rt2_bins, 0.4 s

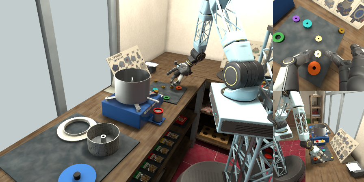R 387 -486 62, 56 5 -83, 19 -98 7, 33, tips 0 -29 176, 30 107 170, 0 27 178, -30 108 169. Base. Camera 376 1022 755, 17 -87 -46, -98 -20 1

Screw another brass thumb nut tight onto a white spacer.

0 130 129 131 112 178 141 196 128 127 128 128 136 122 128 128 128 128 135 123 128 128 128
